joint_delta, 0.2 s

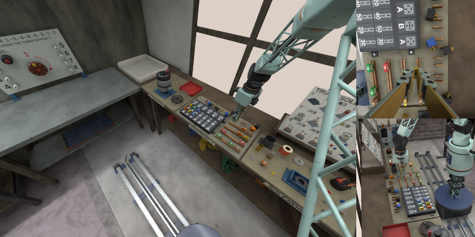R joints -30 43 99 0 38 -48, 725 394 73, 0 0 -100, 98 -20 0, 7. Torso joints 155. Base. Camera 35 266 711, 47 48 -74, 71 -70 0

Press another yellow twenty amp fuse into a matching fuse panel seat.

R466507485501509693493 B500500500
